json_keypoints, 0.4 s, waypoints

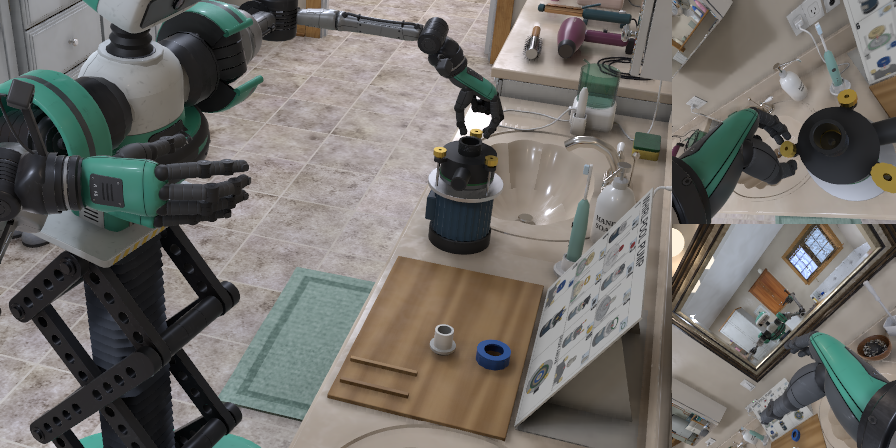R 426 -334 585, 31 95 -4, 95 -31 6, 96, tips 15 -12 123, 21 106 124, 4 106 125, -13 107 122, -28 104 102. L 386 637 226, 0 0 -100, -88 -47 0, 32, tips 14 -24 124, 24 -70 126, 7 -70 125, -10 -41 65, -22 -39 59. Base. Camera 1015 -1106 1077, -41 75 -51, 87 50 4
{"right": {"points": [388.5, -448.0, 590.0, 370.5, -316.3, 581.3, 480.7, -351.8, 588.7], "thumb": [15.0, -12.0, 123.1], "index": [21.1, 105.6, 124.2], "middle": [3.9, 106.3, 125.3], "ring": [-12.5, 106.7, 121.6], "little": [-28.1, 104.4, 102.2]}, "left": {"points": [386.5, 637.3, 346.4, 363.4, 625.4, 226.5, 409.2, 649.6, 226.4], "thumb": [14.5, -23.7, 124.4], "index": [23.5, -70.4, 125.8], "middle": [6.7, -70.3, 124.9], "ring": [-10.2, -40.5, 65.1], "little": [-21.6, -39.3, 58.5]}, "base": [0.0, 0.0, 0.000]}

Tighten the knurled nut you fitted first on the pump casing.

{"right": {"points": [389.2, -448.2, 589.3, 371.2, -316.4, 580.6, 481.4, -351.9, 587.9]}, "left": {"points": [388.2, 635.6, 346.4, 377.0, 614.2, 226.1, 401.1, 659.3, 226.7], "thumb": [14.7, -23.6, 123.7], "index": [23.8, -70.8, 125.3], "middle": [6.7, -70.2, 124.9], "ring": [-10.3, -40.6, 65.5], "little": [-20.8, -39.2, 60.0]}, "base": [-0.1, 0.0, 0.000]}
